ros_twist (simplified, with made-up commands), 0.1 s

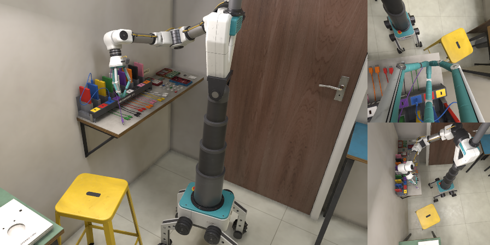R 504 37 989, -29 30 -91, 74 68 -1, 0, tips 0 -4 200, 5 4 200, -5 4 200. Base. Camera -278 1326 1737, 27 -81 -52, -94 -34 4

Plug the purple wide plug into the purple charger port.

twist: {linear: {x: 0.046, y: -0.010, z: -0.206}, angular: {x: 0.00, y: 0.00, z: 0.00}}
gripper: {position: 0.002}
thumb: {thumb_x: 0.000, thumb_y: -0.075, thumb_z: 0.005}
index: {index_x: 0.065, index_y: 0.036, index_z: 0.005}
middle: {middle_x: -0.060, middle_y: 0.035, middle_z: 0.005}
cmd_vel: {linear: {x: 0.000, y: 0.000}, angular: {z: 0.00}}
